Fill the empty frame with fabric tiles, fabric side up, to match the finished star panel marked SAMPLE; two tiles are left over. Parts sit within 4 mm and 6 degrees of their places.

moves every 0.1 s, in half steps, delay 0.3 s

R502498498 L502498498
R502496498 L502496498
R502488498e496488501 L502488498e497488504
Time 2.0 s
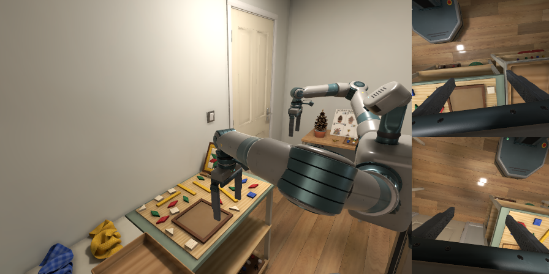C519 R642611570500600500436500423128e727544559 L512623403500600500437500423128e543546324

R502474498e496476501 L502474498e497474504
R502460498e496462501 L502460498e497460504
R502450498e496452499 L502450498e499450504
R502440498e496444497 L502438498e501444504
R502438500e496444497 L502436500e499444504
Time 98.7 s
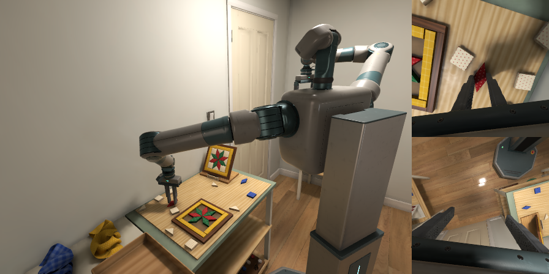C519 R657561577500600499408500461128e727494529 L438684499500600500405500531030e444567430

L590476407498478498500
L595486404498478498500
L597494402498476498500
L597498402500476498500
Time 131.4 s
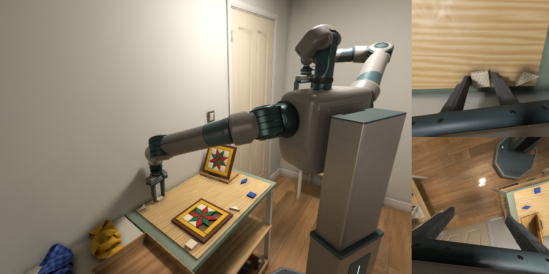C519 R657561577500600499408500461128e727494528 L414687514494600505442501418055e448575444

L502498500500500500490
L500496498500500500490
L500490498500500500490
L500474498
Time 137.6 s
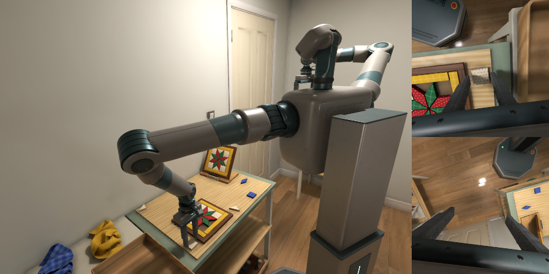C519 R657561577500600499408500461128e727494529 L471683424500600500436500424051e451550374

L500520500
L500522500
L500516500
L500506498
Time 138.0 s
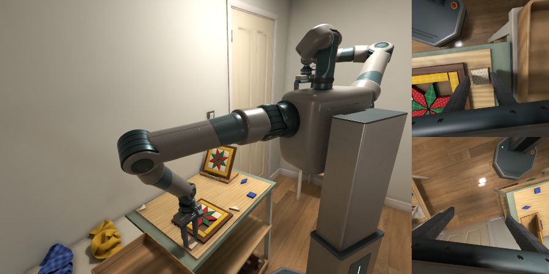C519 R657561577500600499408500461128e727494529 L471684424500600500436500424051e450551375

hold
hold
L502500498500500500460
L502500498500500500460
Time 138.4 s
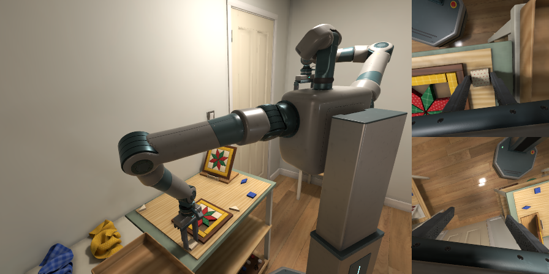C519 R657561577500600499408500461128e727494529 L471686425500600500436500424051e450552377

L500500498500500500460
L500498498500500500490
L500490498500500500490
L502476498500500500490
L509458509
L518442529
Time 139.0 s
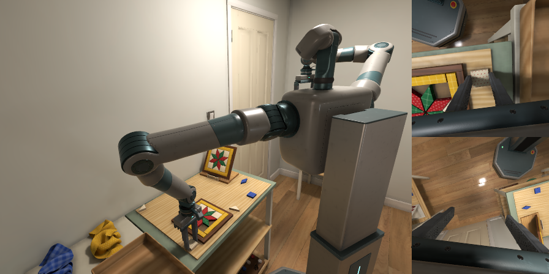C519 R657561577500600499408500461128e727494529 L471686424500600500436500424043e450552376

L533444558500502500500
L551460587500504500500
L561484599500504500500
L557504596500504500500e469554594
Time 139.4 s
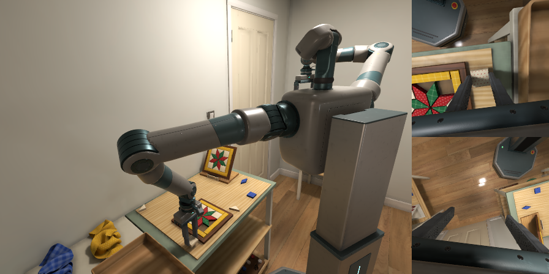C519 R657561577500600499408500461128e727494529 L472681426500600500436500424043e451550374

L543518572e475544589
L526524543e485532566
L514522516
L506514503
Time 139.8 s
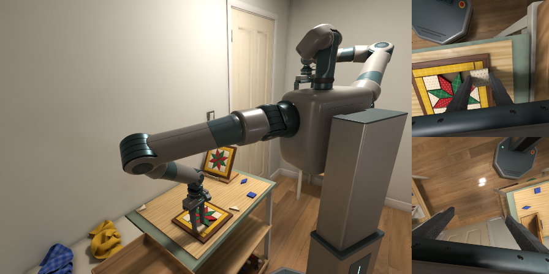C519 R657561577500600499408500461128e727494529 L482677443500600499434500425043e446558388

hold
hold
hold
L502502500500502500500
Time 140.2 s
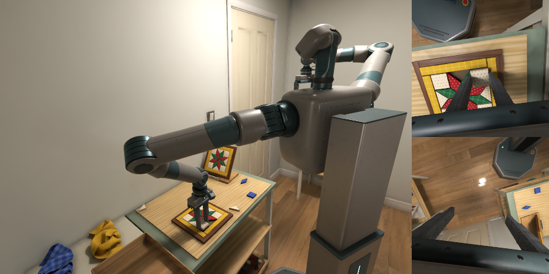C519 R657561577500600499408500461128e727494529 L484680447500600500434500425043e445561393

L502506500
L502512498
L500516498
L500514498
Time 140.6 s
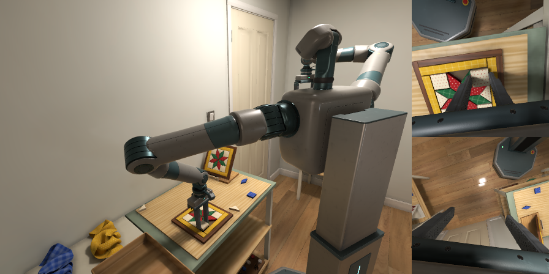C519 R657561577500600499408500461128e727494529 L484681447500600500433500425043e445561393

L500508498502500500510
L500502498502500500508
hold
hold
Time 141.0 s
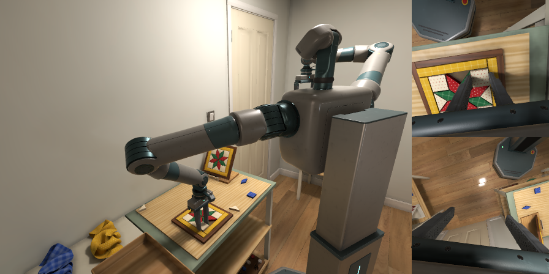C519 R657561577500600499408500461128e727494529 L484683447500600500433500426043e445562394

L502496500
L500484500
L493468503500502500491
L469450513500512502500
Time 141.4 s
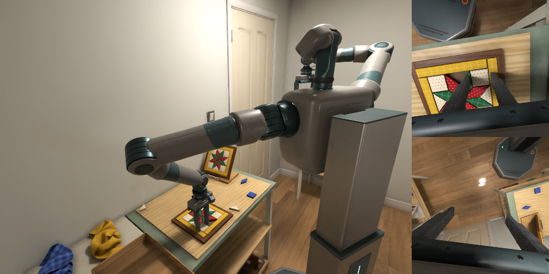C519 R657561577500600499408500461128e727494529 L484684447500600500433500426051e445562394

L443440529502522502500
L412444545502532502500
L392460554502538502500
L381476560502542502500
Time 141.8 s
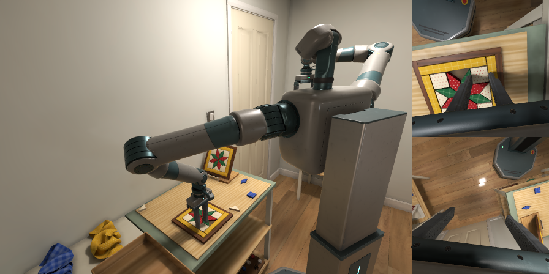C519 R657561577500600499408500461128e727494529 L481678448500600500430500428042e445558390

L377488561503544505500
L377494561503546505500
L377496561503546505500
L377498561503546505500
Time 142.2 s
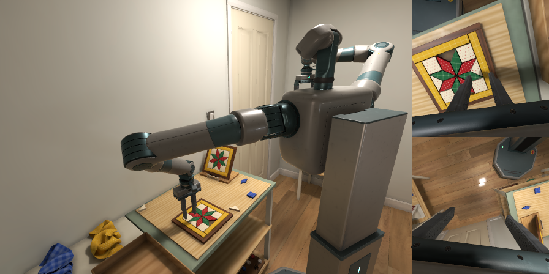C519 R657561577500600499408500461128e727494529 L466672456499600501418500443042e445556389

L377496561503544507500
L377496561503544507500e488504561
L377496561503544507500e489506569
L374498563503546507500e493512570
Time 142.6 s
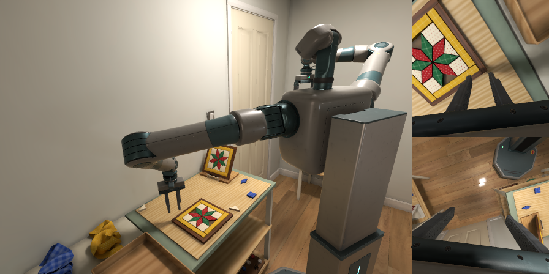C519 R657561577500600499408500461128e727494529 L444672467498600503406499467042e444556394

L377500561503546509500e494518576
L378512555503546509500
L383526550501544508500
L400542543501538508500
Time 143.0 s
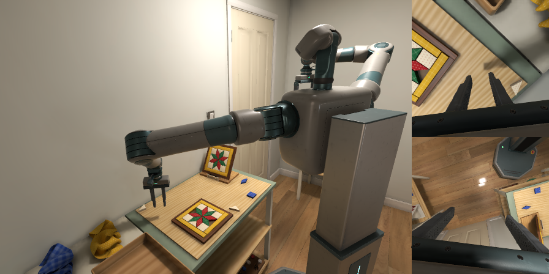C519 R657561577500600499408500461128e727494529 L420672479497600506400497496042e442559408

L423552536501530506500
L451548527501518506500
L473538518
L491522509
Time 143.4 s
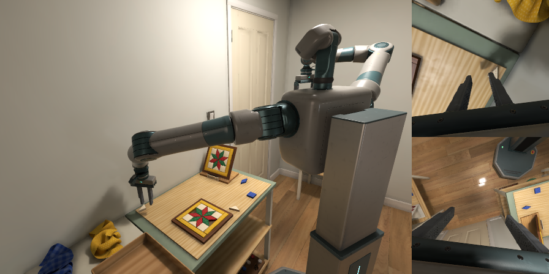C519 R657561577500600499408500461128e727494529 L403675487496600508402494518042e443563419

hold
hold
hold
hold
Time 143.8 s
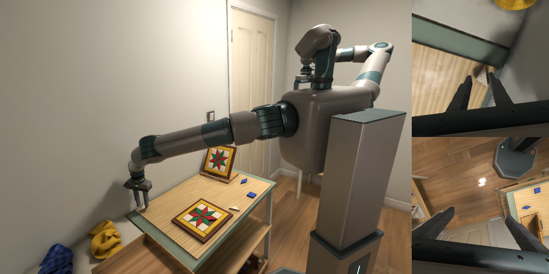C519 R657561577500600499408500461128e727494528 L396683491494599508404492526042e444570428

hold
hold
hold
L502496498
hold
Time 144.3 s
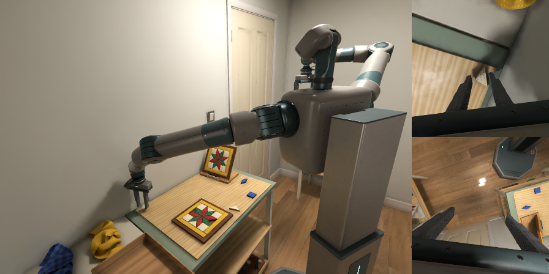C519 R657561577500600499408500461128e727494529 L396683491494599508404492526042e444570428

hold
L502508500504502499500
L500518500509502497500
L500522498
L500514498
L500506500
hold
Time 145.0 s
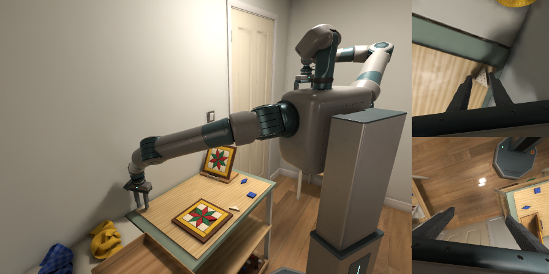C519 R657561577500600499408500461128e727494529 L396685492495599511404492526042e445571428

hold
L502496498500500500460
L502496498500500500460
L502496498500500500463
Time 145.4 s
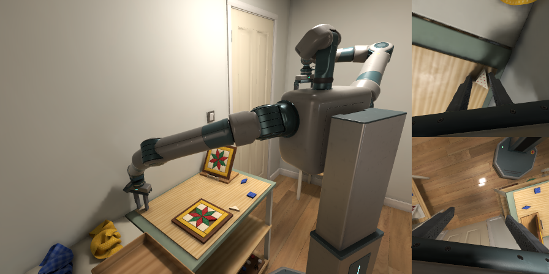C519 R657561577500600499408500461128e727494529 L396687492495599512404492526042e445573428

hold
L502496498
L502482498
L505466497
L524444488500504500500
L550434478500508498500
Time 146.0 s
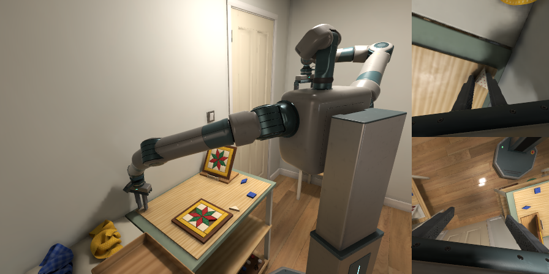C519 R657561577500600499408500461128e727494529 L396687492495599512404492526029e445573428

L587436476500514498500e488440425
L615448476500520498500
L637468478498524498500
L644484475498526498500
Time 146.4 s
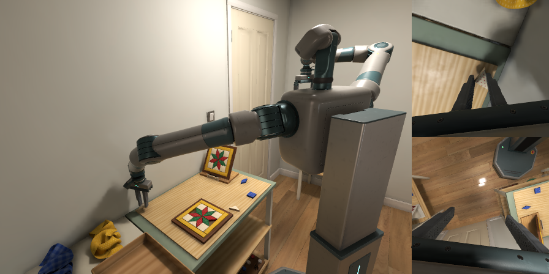C519 R657561577500600499408500461128e727494529 L399679490495599512404492528029e443567422

L646494471498526498500
L647498469500526498500
L647498467500526498500
L647500467500526498500
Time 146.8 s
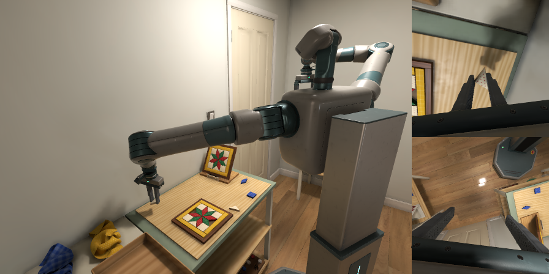C519 R657561577500600499408500461128e727494529 L420673486496599512409492540029e442560409

L647504467500526498500
L643510468500526498500e501504496
L626522472500522498500e500512512
L605532478500520498500e499518520
